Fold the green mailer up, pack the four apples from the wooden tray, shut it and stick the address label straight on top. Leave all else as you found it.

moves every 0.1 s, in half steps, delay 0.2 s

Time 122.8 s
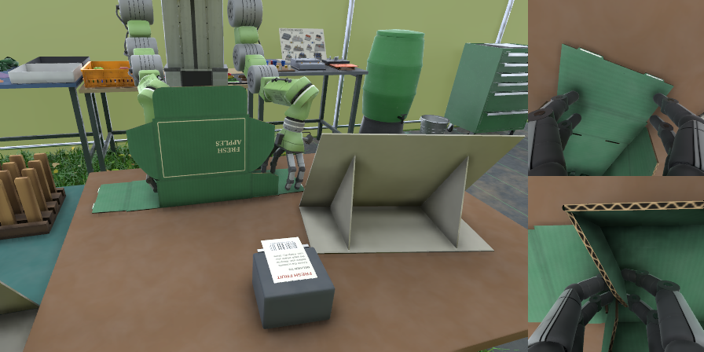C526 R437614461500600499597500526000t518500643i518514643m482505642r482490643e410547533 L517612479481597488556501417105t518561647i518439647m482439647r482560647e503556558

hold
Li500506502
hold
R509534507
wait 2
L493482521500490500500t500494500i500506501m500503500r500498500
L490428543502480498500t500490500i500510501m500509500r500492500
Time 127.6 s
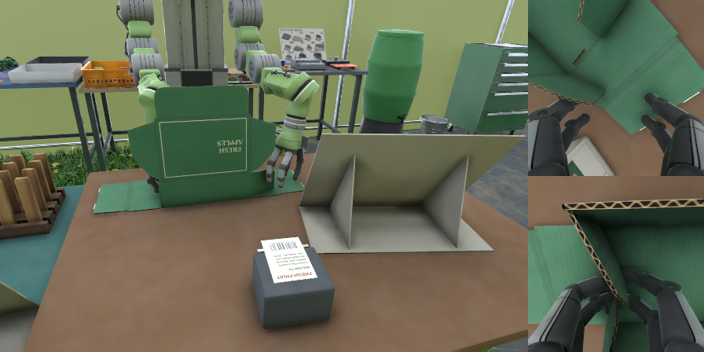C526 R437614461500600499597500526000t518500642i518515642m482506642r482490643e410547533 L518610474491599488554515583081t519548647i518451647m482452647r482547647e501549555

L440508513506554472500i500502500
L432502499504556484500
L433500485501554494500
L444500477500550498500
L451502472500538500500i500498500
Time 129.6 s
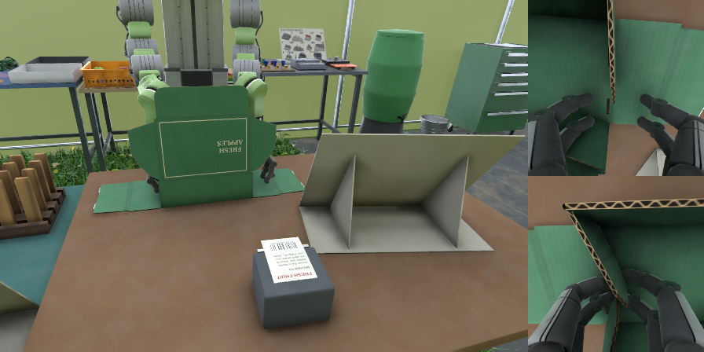C526 R437614461500600499597500526000t518500642i518515642m482506642r482490643e410547533 L502610473505599488592500539052t519535635i518467634m482467634r482534635e490552556

L574488534507492507500t500493501i500510500m500510500r500490501
L572484537509516511500t500488498i500519494m500520494r500480495
L569486541510532515500t500506500i500500496m500500495r500500495
L572504537508532517500t500504497i500495498m500495498r500505497
L567526531504522517500t500498498i500497501m500497501r500503500
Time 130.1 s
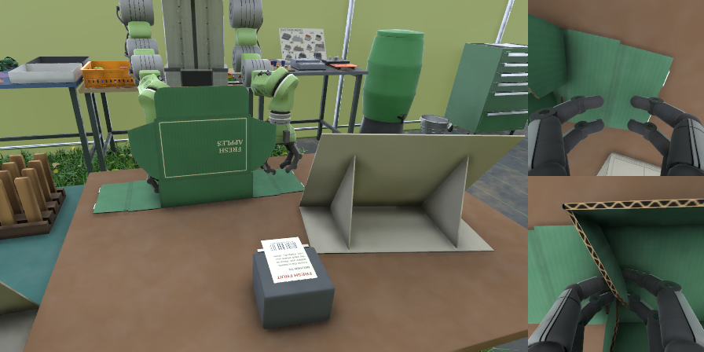C526 R437614461500600499597500526000t518500642i518515642m482506642r482490643e410547533 L519607482497600494593505536026t519523633i518482629m482482630r482519631e499550559

L542540517503512510500t500497498i500497501m500497501r500502500
L515544506t500500499i500498500m500498500r500502500
L498540500i500496500
L492532497
L494518497
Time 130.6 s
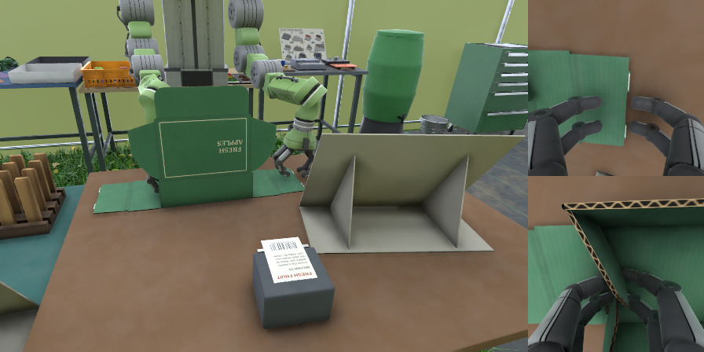C526 R437614461500600499597500526000t518500642i518515642m482506642r482490643e410547533 L527616486488599497596512526039t519528631i518473631m482473631r482528631e505552559

hold
L498504500
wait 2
L494504497500500502500
L492504497
L490504497499500504500t499500500
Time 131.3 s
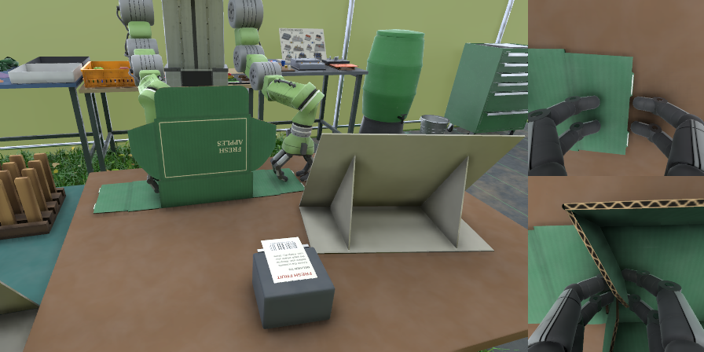C526 R437614461500600499597500526000t518500642i518515642m482506642r482490643e410547533 L527618486489599497596512526041t519528630i518472631m482472631r482529630e505553559

L490504499
L492502499499500510500
L494498499496500516500
L496498499495500520500
L496498499495500522500r500499500
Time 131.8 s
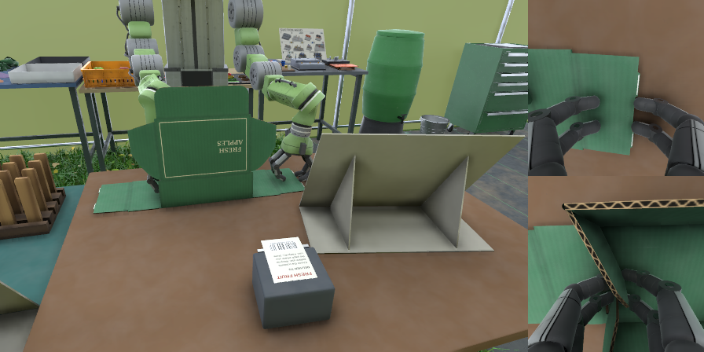C526 R437614461500600499597500526000t518500642i518515642m482506642r482490643e410547532 L525617485482598495595518526042t518530631i518472631m482472631r482530631e506553559

L496498498495500522500
L494496497494500519500t500497500r500498500
L494498497494500519500
L494498497495500522500t501499500i500502499m500502499r500497499
R503530508 L492496497496500518500t501497499i500506498m500506498r500493497
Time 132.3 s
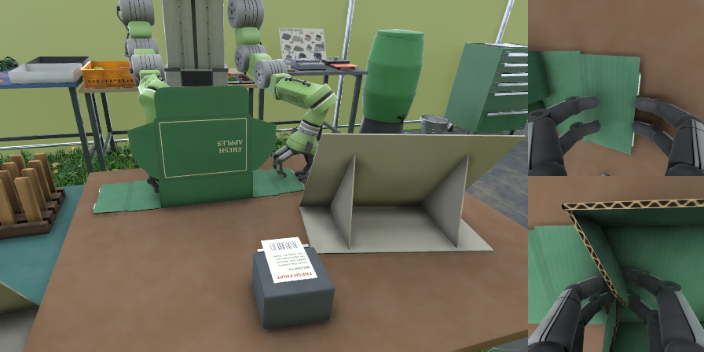C526 R437614461500600499597500526000t518500642i518515642m482506642r482490643e410547532 L525615485467594491591535524043t518531631i518472631m482472631r482530631e510551559

L490494499496500514500
L488488498
L486480496r500493498
L482474496
L479470493
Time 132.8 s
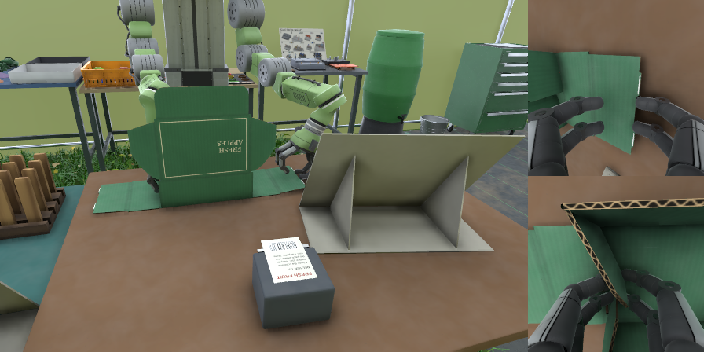C526 R437614461500600499596501526000t518500642i518515642m482506642r482490643e410547533 L525611485459590489587543524038t519531630i518477629m482477629r482531630e512549559

L473470493
L469470492
L465474491
L465480490t500499501i500499500m500499500r501495500
L473492493t500497501i500498501m500498501
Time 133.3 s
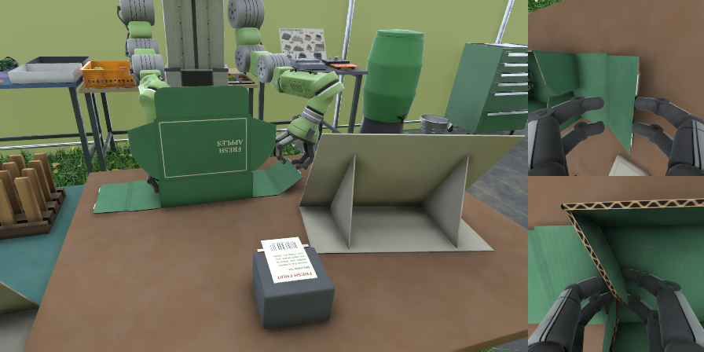C526 R437614461500600499597500526000t518500642i518515642m482506642r482490643e410547532 L520602484459591488587542524036t519529629i518477629m482478629r482529629e510546559

L482502496t500498501i500497501m500497501r500497501
Lt500499501i500497501m500497501r500498501
hold
Li500498501m500498501r500500502
L496510499t500501502r500501502
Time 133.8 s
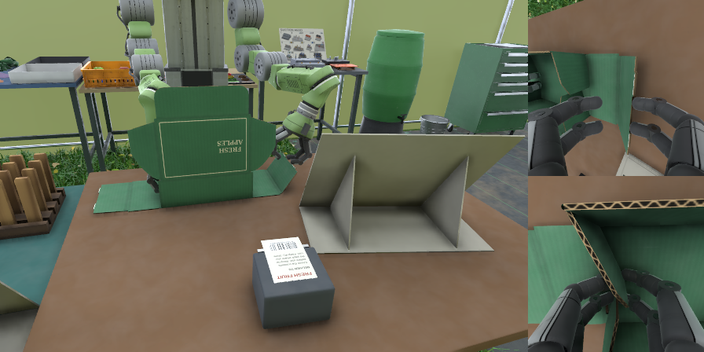C526 R437614461500600499597500526000t518500642i518515642m482506642r482490643e410547532 L518600483459590488587543524037t519527629i518474630m482474630r482527629e509545559

L518514504502500496500
L541522511505500489500i500499500m500499500
L549546514507500479500
L541566511507500475500i500498500m500498500r500501500
L514566504505500478500
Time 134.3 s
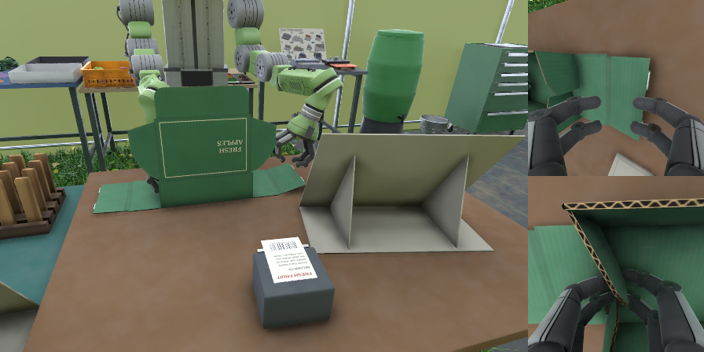C526 R437614461500600499597500526000t518500642i518515642m482506642r482490643e410547532 L525605485466594491590535525039t519528631i518473630m482473630r482528630e511546559

R501528508 L491548495502500486500
L467526492501500492500
L455508488
L449498486500500502500
L449494486497500508500
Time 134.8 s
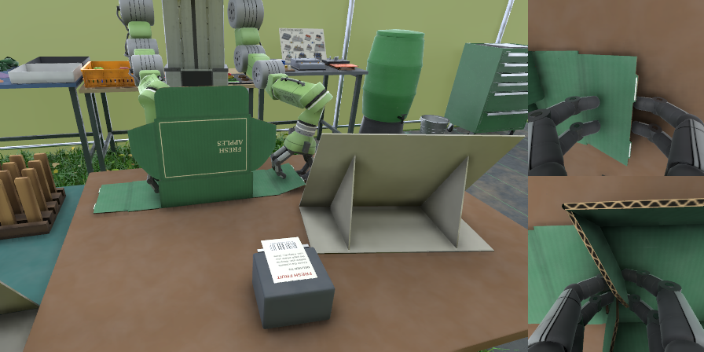C526 R437614461500600500597500526000t518500642i518515642m482506642r482490643e410547533 L522616485477597494594524525041t519528631i518471630m482472630r482529630e506552559

L457480487
L467462490496500501500
L471444490492500499500
L467434492490500497500r500499500
L455428488488500497500
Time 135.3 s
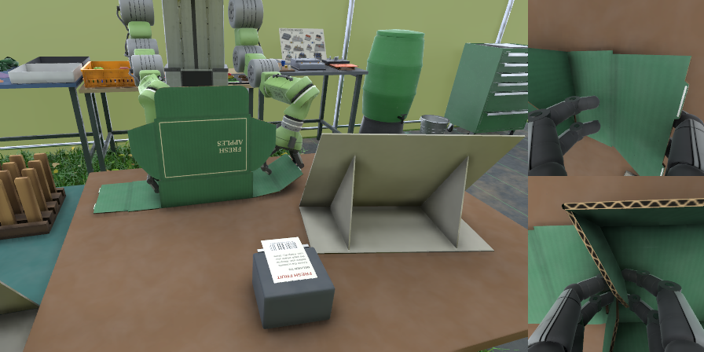C526 R437614461500600500597500526000t518500642i518515642m482506642r482490643e410547533 L512608482474596490593527524041t519529631i518471630m482472630r482530631e502550560

L441426485486500496500
L428436481484500498500
L420450480484500496500r500498499
L416466477486502496500
L418480478488502498500r500499500
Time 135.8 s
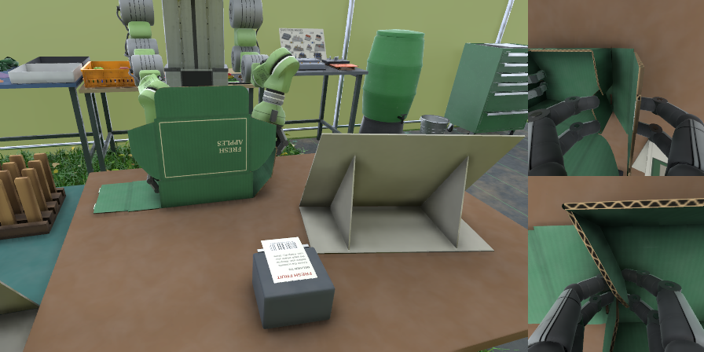C526 R437614461500600499597500526000t518500642i518515642m482506642r482490643e410547532 L496591477478595477594527521041t519529631i518471630m482472630r482529631e494548565

L448492483492500499500t499499499
L479500493
Lt500498499
L500502498500500502500
Lt500497499
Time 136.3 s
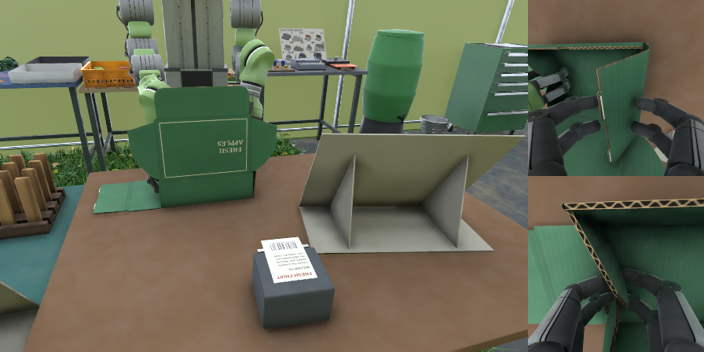C526 R437614461500600499597500526000t518500642i518515642m482506642r482490643e410547532 L485588474480594471595526519042t518530631i518471630m482472630r482528631e489549566

L504496501
Re499510504 L525464507505500507500e516488486
L553436515510502513500t500498500
L584442525512502516500t500500501
L606470536510502515500
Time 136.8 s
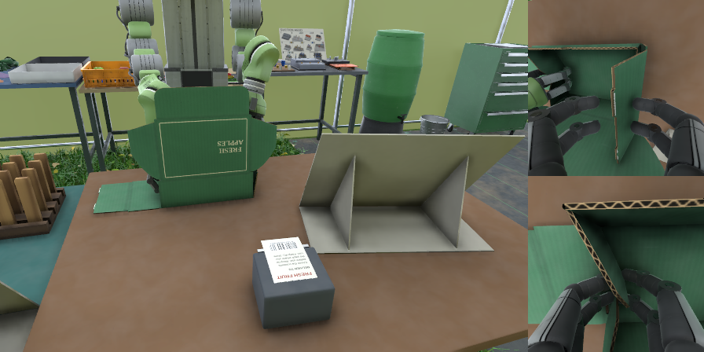C526 R437614461500600499597500526000t518500642i518515642m482506642r482490643e410547532 L490581476475593474593530519040t518527630i518471630m482472630r482528631e493546564

L620488541508502515500t501501500
L621498544508502515500
L614518539510502517500
L607542532510502519500
L588570523510500519500
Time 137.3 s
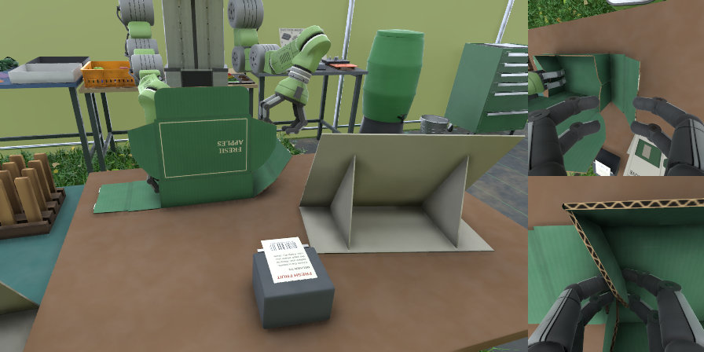C526 R437614461500600499597500526000t518500642i518515642m482506642r482490643e410547532 L521579487459590483587544521041t519528630i518471630m482472630r482528631e508538564

L564592516506500517500
L537612509502500512500
L514616504499500508500
L478582495
L447534485498498500500
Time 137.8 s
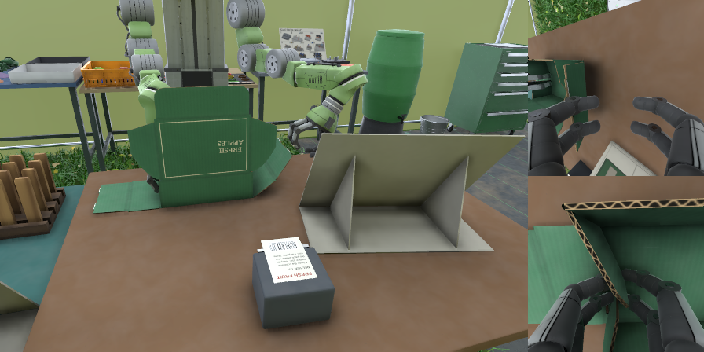C526 R437614461500600499597500526000t518500642i518515642m482506642r482490643e410547533 L533604491447584487581555522041t519528630i518471630m482472630r482528631e520545560

L424490478498498500500
L414464475500500502500
L414456475500500502500
L416460475
L416470475
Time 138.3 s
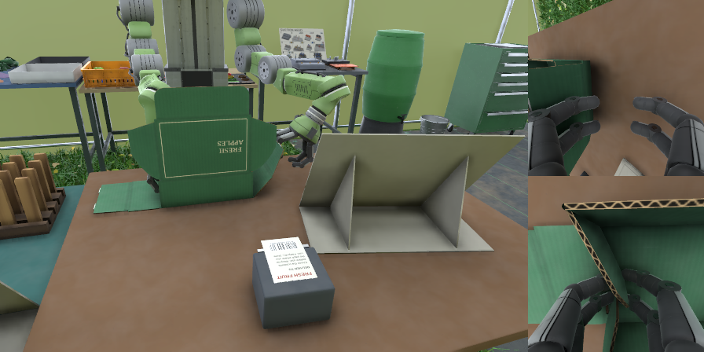C526 R437614461500600499597500526000t518500642i518515642m482506642r482490643e410547533 L516600486446583485580555522041t519528630i518471630m482472630r482528631e511547562

L416478475500500502500
L424490478499500508500
L436498482496500516500
L461502489
hold
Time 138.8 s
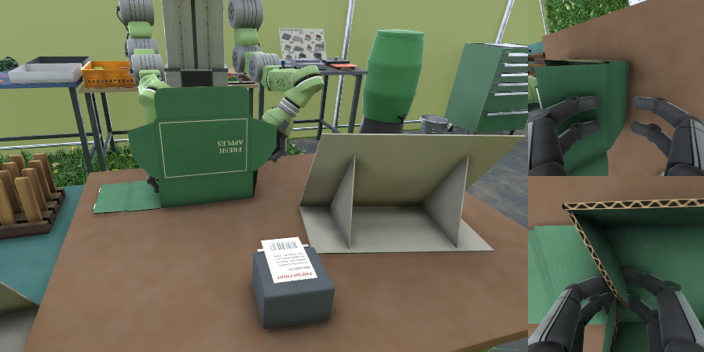C526 R437614461500600499597500526000t518500642i518515642m482506642r482490643e410547532 L496595480443580484577560521040t519528630i518472630m482472630r482528631e503547562

Li500499501
Lm500499501
L494504497
L477512493
L459520489500500498500m500498501
L459520489504500484500i500498501
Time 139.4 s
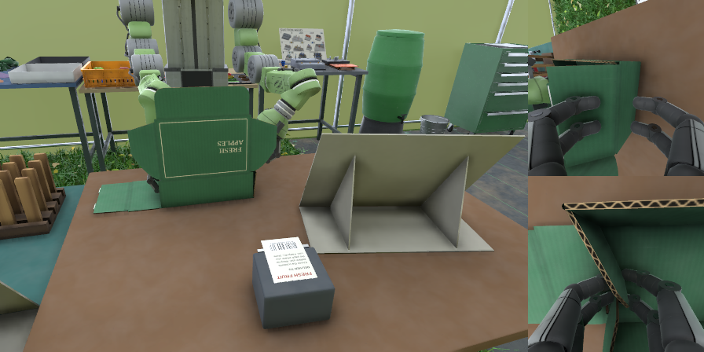C526 R437614461500600499597500526000t518500642i518515642m482506642r482490643e410547533 L493595480441579484576561521039t519528630i518473630m482473630r482528631e502548561

L469516492510500471500i500497502
L482516496511500463500
L490518497511500463500
L496514498507500477500m500498501
hold
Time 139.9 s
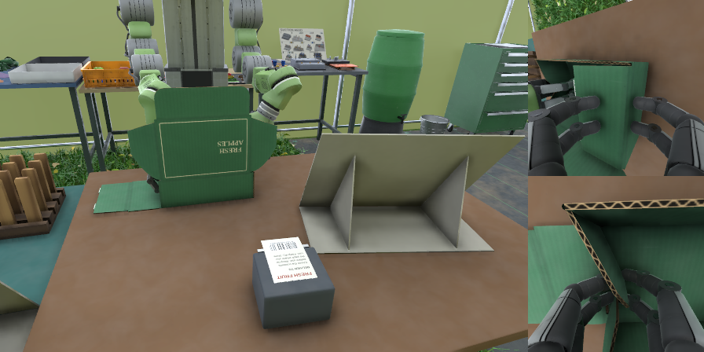C526 R437614461500600499597500526000t518500642i518515642m482506642r482490643e410547532 L486599478457590488586544524041t519529630i518471631m482471630r482528631e495548560

Lt499500501m500499501
L500504500500500498500
hold
R503524508 L500506498499500496500t500497500r500497500
R501506504i500498500 L502520498490500485500t500491500i500501500m500500499r500492500
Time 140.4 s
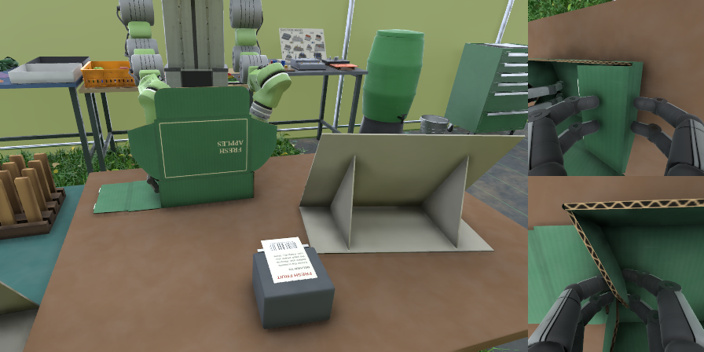C526 R437614461500600499597500526000t518500642i518515642m482506642r482490643e410547533 L486600478464593490589538524042t518529631i518471631m482470631r482528631e494548559

R502486500500500500500 L506534499481498471500t500495500m500502499r500497500
R502482498 L506538501477496463500t500498498i500508497m500507497r500496498
Ri500496499 L506534501477496459500i500509497
L506528499478494463500t500499499m500506499
L509526495480494467500t500498499m500504499r500496499
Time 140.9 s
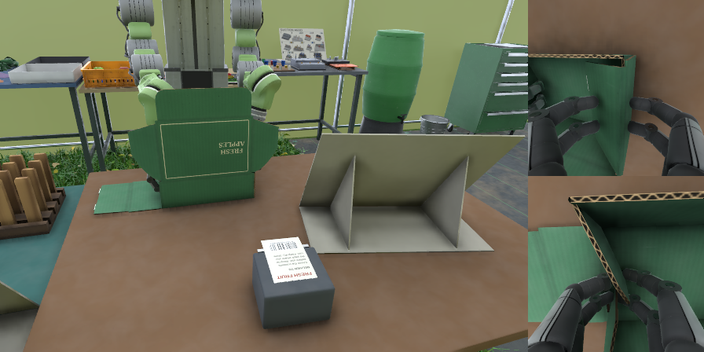C526 R438613460500600500596500526000t518501642i518516643m482506643r482490644e410546533 L488606477483596478595522522036t518525630i518473630m482473630r482524630e489557568

L509522495483494474500t500497500i500504500m500504500r500495500
L508520497486494480500t500496499i500505500m500505499r500494499
L508518499490496485500t500496499i500507499m500505499r500494499
L508520501495498489500t500496499i500508498m500505498r500494498
L506516501i500508498
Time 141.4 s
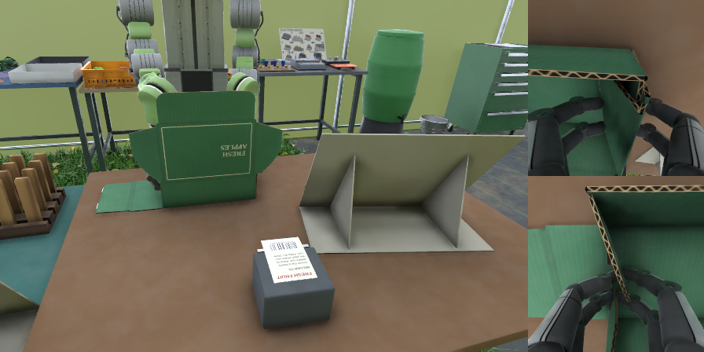C526 R438612460500600499597500526000t518501642i518517644m482506643r482490644e410546533 L491612475508593463597502526027t518521629i518478628m482481628r482520628e485563575

L504514501t500497500i500508498m500503499r500495499
L504514501m500503499r500495499
L504514501t500497499i500507498m500503499r500494499
L502512500i500507498m500504499
Lt500497499i500507498m500504499r500494498
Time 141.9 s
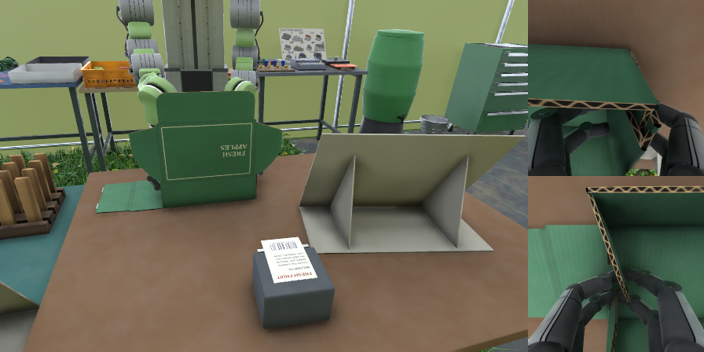C526 R438612460500600499597500526000t518501642i518517644m482506643r482490644e410546533 L492613474510592462597500526020t518518628i518482627m482484627r482517627e485564575

Li500507498m500505498r500493498
L502510500500500500500t500497499i500508498m500505498r500492498
Lt500496499m500506498
Li500508497r500491497
L500508502m500506497
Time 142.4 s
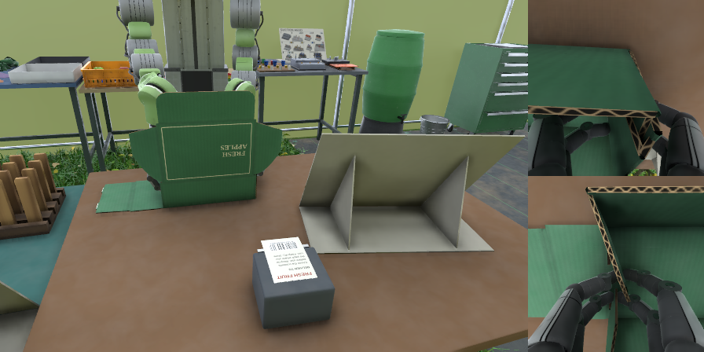C526 R438612460500600499597500526000t518501642i518517644m482506643r482490644e410546533 L492614474510592462596501526016t518517627i518485627m482486626r482516627e485564575

Lr500492497
R500498502 Lt500498500i500506498m500504498r500493498
R498496504 Li500505498r500494499
Lt500499500i500504498m500503499r500495499
Li500504499
Lt500499500i500503499m500502499r500496499
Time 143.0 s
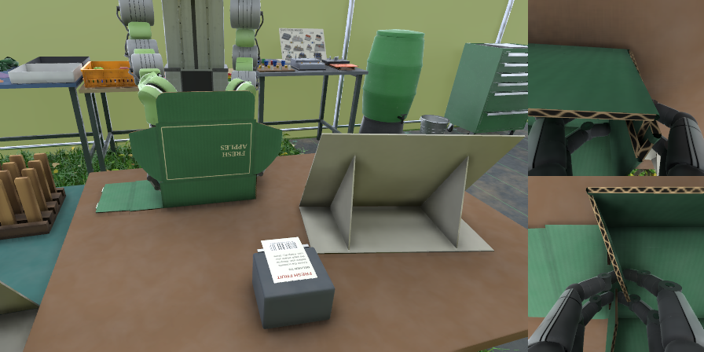C526 R438612461500600499597500526000t518501642i518517644m482506643r482490644e410546533 L492614474510592462596501526016t518517627i518485627m482486626r482516627e485564575

hold
Lt500498499i500506498m500504498r500494498
Lt500496499i500508497m500506497r500491497
L500506502i500508496m500507496
L500506502m500507497r500491497
hold
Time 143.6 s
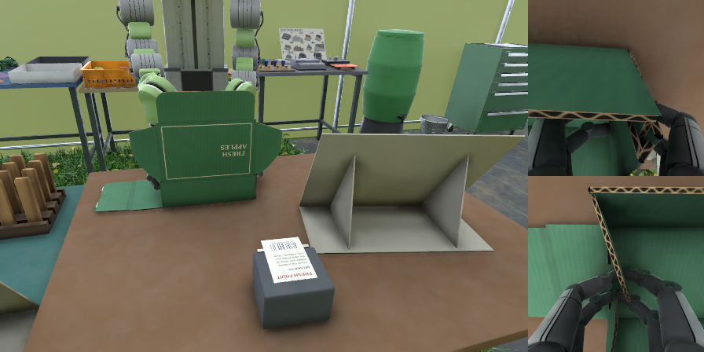C526 R437612461500600499597500526000t518501642i518517644m482506643r482490644e410546533 L492614474510592462596500526014t518516627i518486626m482487626r482515627e485564575

hold
R499522508i500496499 L498508502485500494500t500496498i500509495m500508495r500490495
R498540512r500504499 L498510504471500490500t500495498i500510495m500510495r500489495
R498536512t500504498 L497512506469502490500m500510494r500488494
R497526510t500504498i500497500 L497514506475502493500m500508495
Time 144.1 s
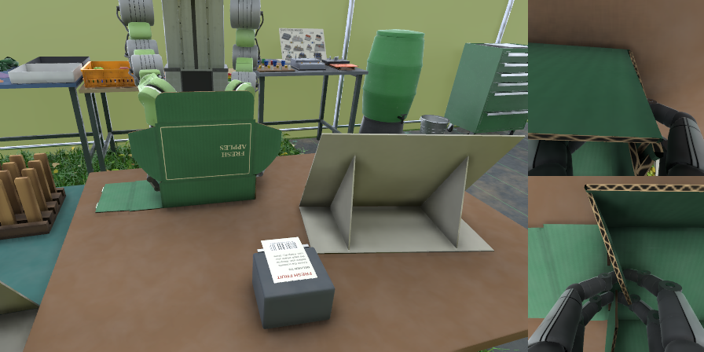C526 R438614461500600499597500526000t517503641i518517643m482506642r482490643e410547534 L492614474513587453596500527012t518516627i518487625m482488626r482514627e485567580

Ri500498500 L498516504484500496500
Rt500505498 Lt500494497r500487491
R497526510 Lm500506496
hold
R497524510t500491502i500513502m500490486r500514485 Li500506497m500505497r500489492
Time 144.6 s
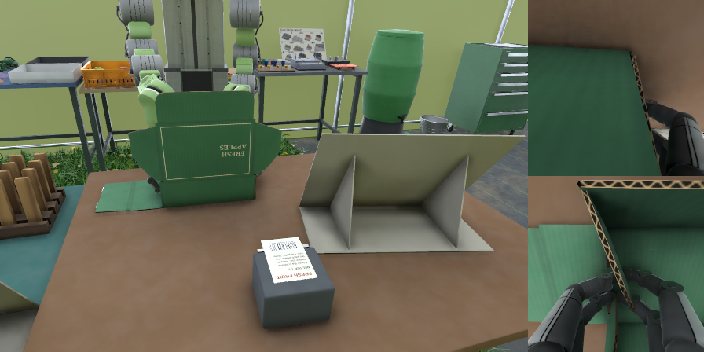C526 R438614461501600498597500526000t517503641i518518642m482506642r482490643e410547533 L492613474516583446596499527011t518516627i518489625m482490625r482515628e484569584

R499514506t501467505i500506500m500481478r500523477 L497522506486502498500t501496499i500503499m500503499r500491494
R500502500500500500500t501476502i500493496m500474470r500530469 L497524506482502496500t501498499i500502499m500501499r500493495
R500496498t501482503i500490497m500472473r500530472 L497522506488502498500i500500501m500499500r500494496
Ri500490497r500530473 L499522504500502502500t500499500r500495497
Rt500491504i500494498 L500518502508502503500i500500501m500499501
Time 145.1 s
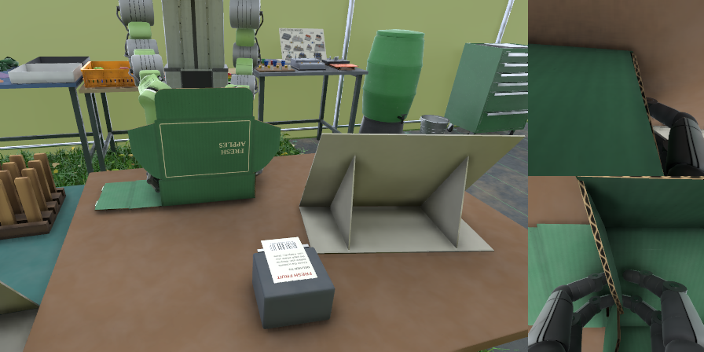C526 R438615461501600500597500526006t518490638i518512638m482505635r482493636e410547533 L492613474516581444596500527012t519516627i518488625m482489625r482515628e484570586

Ri500498500 L500514502514502504500t500492500i500507499m500506500r500489496
L500510502521502507500t500492499
Rt500486507i500508504m500477481r500525480 L500506502527500509500i500508498
Rt500482507i500516505m500482485r500520484 L500504502521500507500t500496499i500505498m500504499r500493498
Rt500479508i500519505m500485488r500517487 Lt500499500i500502499m500502500r500497501
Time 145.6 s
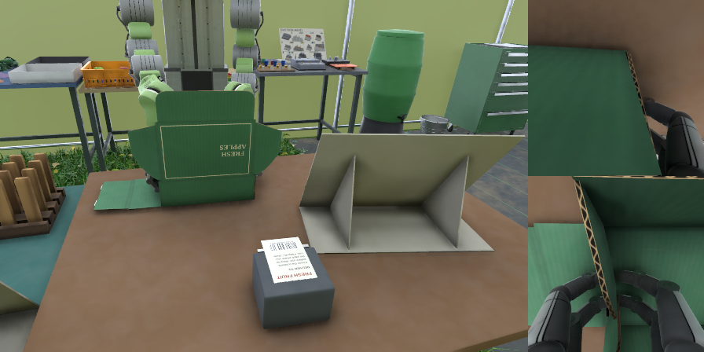C526 R437615461500600500597500526007t518487639i518509638m482505636r482493637e410547533 L492614474511590459596500526007t519513628i518490627m482489627r482512627e485565577

Rt500478507i500520505m500487490r500515489 Lt500501500i500499500m500500501r500500502
Rt500479506i500518504m500489491r500514490 L499504504i500498500m500498501r500502502
Rt500482505i500515503m500490492r500512491 L499504504t500501500i500498500m500498501r500503502
Rt500484504i500512502m500491493 Lt500501501i500498501m500498502
Ri500511502r500511492 Lt500502502i500498502m500498502
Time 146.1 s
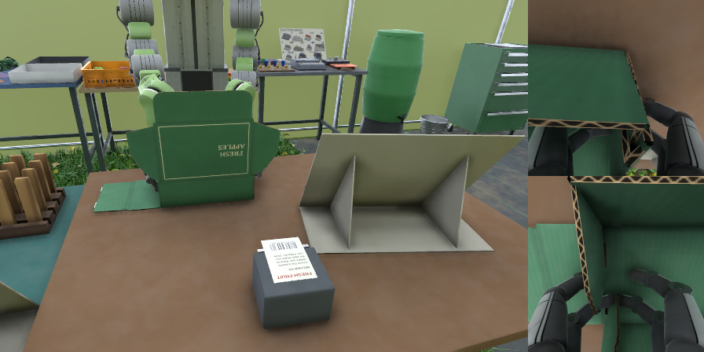C526 R438614461500600500597500526037t518475643i518528643m482506636r482492637e410547533 L492614474510592462596500526011t519514629i518487628m482487628r482513629e485564575

Rt500487503i500503501m500488492r500514491 Li500498502m500498502
R496508501t500496501i500490498m500481485r500521484 Lt500500501i500499502m500500502r500501501
R496514501t500505499i500476493m500475478r500528476 Li500500502
R498498502500500500500t500508498i500472491m500472475r500531473 L498498502
Ri500480494m500473477 L498500500
